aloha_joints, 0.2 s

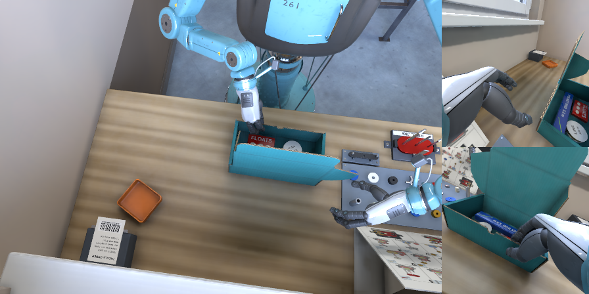R joints 19 29 -44 131 6 -73 62, 416 -66 65, 8 38 -92, 100 1 9, 5, tips 15 35 124, 21 56 126, 5 54 126. L joints 82 35 -76 52 127 -60 -17, 620 165 164, -35 -57 -74, -86 52 0, 76, tips 15 -3 124, 21 -94 126, 4 -94 125. Torso joints 269. Base. Camera 820 -118 969, -33 -6 -94, -17 99 0
[1.423, 0.608, -1.324, 0.909, 2.218, -1.046, -0.302, 0.79, 0.015, -0.003, 0.124, 0.021, -0.094, 0.126, 0.004, -0.094, 0.125, 0.335, 0.515, -0.766, 2.278, 0.110, -1.278, 1.087, 0.06, 0.015, 0.035, 0.124, 0.021, 0.056, 0.126, 0.005, 0.054, 0.126, 0.269, 0.000, 0.000, 0.000]

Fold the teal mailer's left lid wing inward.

[1.400, 0.574, -1.321, 0.883, 2.209, -1.024, -0.316, 0.69, 0.015, -0.009, 0.124, 0.021, -0.090, 0.126, 0.004, -0.089, 0.125, 0.334, 0.515, -0.766, 2.278, 0.111, -1.278, 1.087, 0.00, 0.015, 0.039, 0.124, 0.021, 0.051, 0.125, 0.005, 0.054, 0.125, 0.269, 0.000, 0.000, 0.000]
